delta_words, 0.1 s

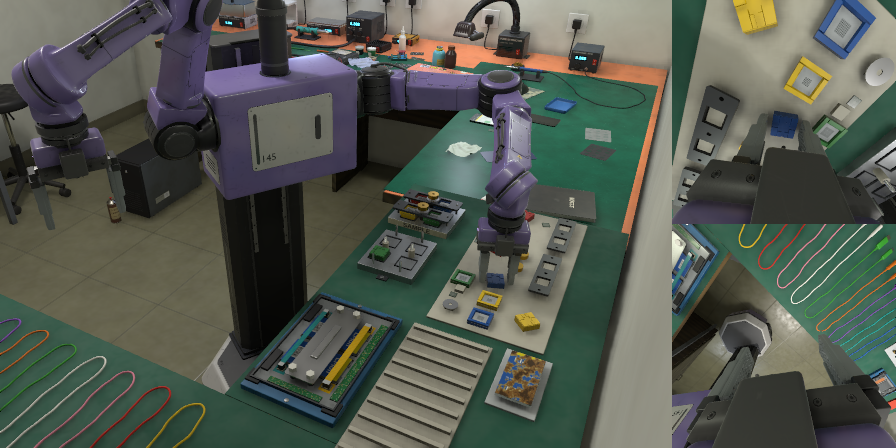R -394 473 803, 0 100 0, -88 0 -47, 94. L 320 737 980, 0 100 0, -99 0 15, 45. Base. Camera 1563, 0 53 85, 100 1 0

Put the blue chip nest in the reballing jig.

R right 0 L down 4 tipaway 0 B500500500
